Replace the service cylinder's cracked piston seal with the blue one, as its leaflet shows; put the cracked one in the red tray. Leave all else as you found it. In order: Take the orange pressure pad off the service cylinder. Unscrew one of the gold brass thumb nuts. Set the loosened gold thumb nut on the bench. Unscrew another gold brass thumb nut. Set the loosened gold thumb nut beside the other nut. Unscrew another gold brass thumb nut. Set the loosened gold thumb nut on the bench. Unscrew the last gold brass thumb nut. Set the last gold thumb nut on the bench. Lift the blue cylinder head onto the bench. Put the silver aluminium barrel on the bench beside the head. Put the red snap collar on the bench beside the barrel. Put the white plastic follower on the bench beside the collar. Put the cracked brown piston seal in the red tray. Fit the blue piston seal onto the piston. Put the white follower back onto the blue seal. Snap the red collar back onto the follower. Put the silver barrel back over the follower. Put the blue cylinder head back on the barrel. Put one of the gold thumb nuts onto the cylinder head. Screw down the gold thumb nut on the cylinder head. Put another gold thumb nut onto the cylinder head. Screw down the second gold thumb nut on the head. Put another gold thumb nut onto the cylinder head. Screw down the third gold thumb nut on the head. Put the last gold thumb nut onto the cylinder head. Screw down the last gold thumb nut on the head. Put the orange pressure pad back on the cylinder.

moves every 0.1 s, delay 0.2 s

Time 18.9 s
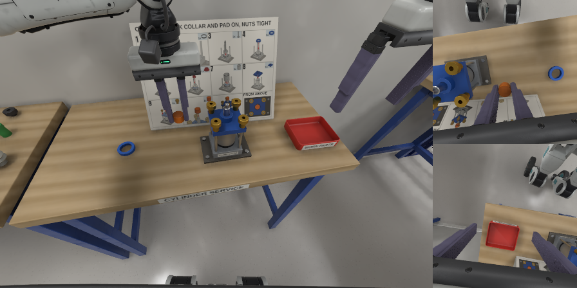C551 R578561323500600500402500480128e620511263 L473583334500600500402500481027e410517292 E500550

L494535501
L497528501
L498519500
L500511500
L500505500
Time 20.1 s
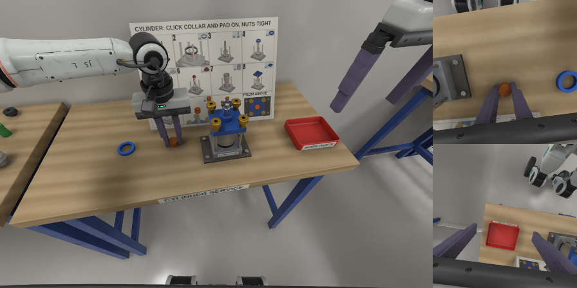C551 R578561323500600500402500480128e620510263 L466606334500600500402500481027e405529292 E500550

L501500500
L501494500
L501484500
L503470500500502500491e501483498
L507459498500506500500
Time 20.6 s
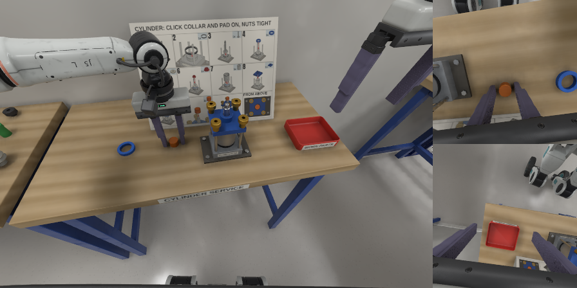C551 R578561323500600500402500480128e620510263 L466605334500600500402500481042e405529292 E500550

L515453497500511500500
L524453495499514500500
L531455494499516501500
L536458493500518501500
L540463492500520500500
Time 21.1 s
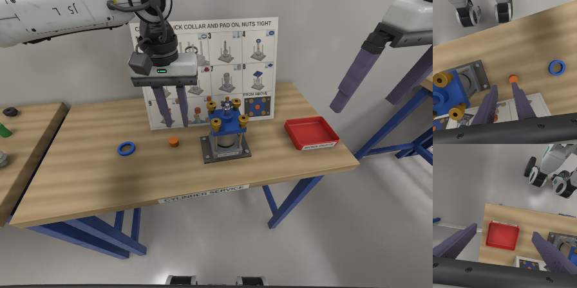C551 R578561323500600500402500480128e620510263 L474582332500600500400500499033e409519292 E500550

L543467491500521500500
L546472491500522500500
L548478491500523500500e544487501
L546488491500523500500
L541500492500522499500
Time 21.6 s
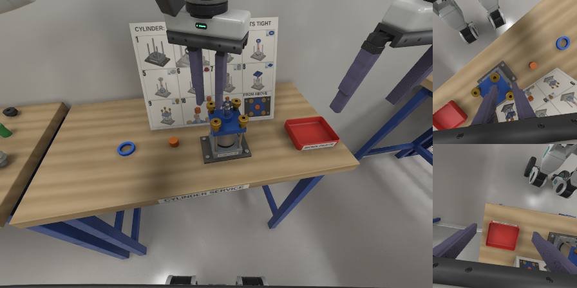C551 R578561323500600500402500480128e620511263 L498563328499600500407500538033e429510295 E500550

L531513494500521499500
L519524497500520499500
L509528498500519500500
L503523500501517500500
L501516500501515499500
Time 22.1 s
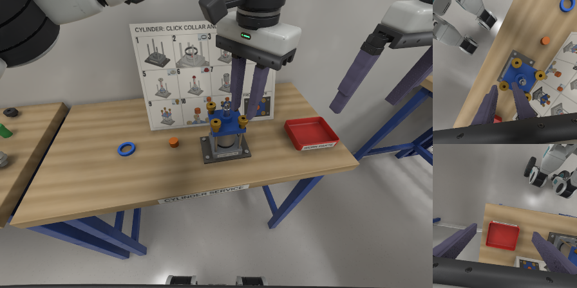C551 R578561323500600500402500480128e620511263 L514569325500600499430500571033e446512296 E500550

L500510500500512499500
L500505500500508500500
hold
L500500500500501500500
hold
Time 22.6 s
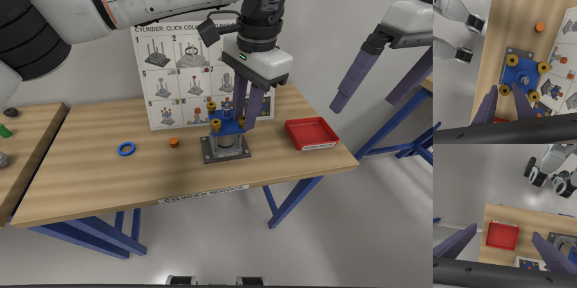C551 R578561323500600500402500480128e620511263 L515575324500600500448500585033e445516297 E500550

hold
L500500500500500500467
hold
hold
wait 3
L500500500500486500500
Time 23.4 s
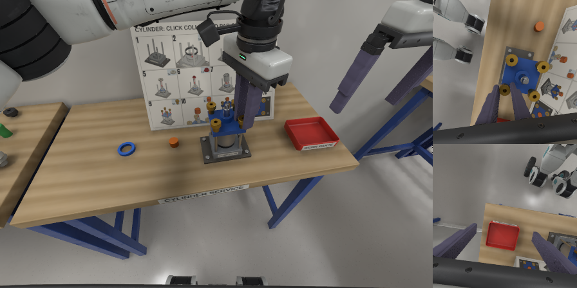C551 R578561323500600500402500480128e620511263 L515575325500600500448500585024e445516297 E500550

L499500500500462500500
L499500500500446500500
L499500500500441500500e500491497
L500500500500441500500
L500500499500441500500
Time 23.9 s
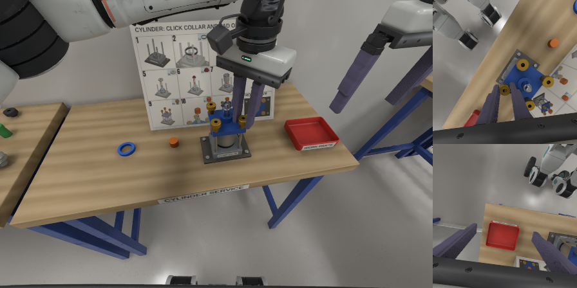C551 R578561323500600500402500480128e620511263 L515575325500600500414500552024e445515297 E500550

L500500499500440500500
L500500499500440500500
L500500499500441500500
L500500500500441500500e502489496
L501500500500440500500
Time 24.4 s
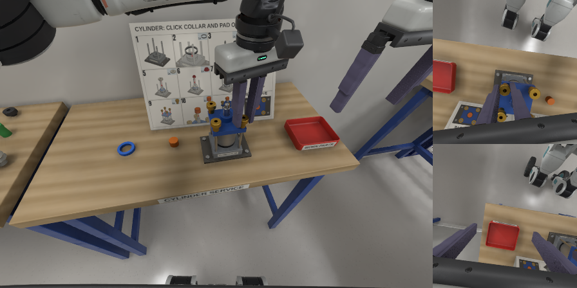C551 R578561323500600500402500480128e620510263 L515575325500600500411500455024e445511296 E500550

L501500500500440500500
L501500500500440500500
L501500500500441500500
L501500500500441500500
L501500500500440500500e505488494
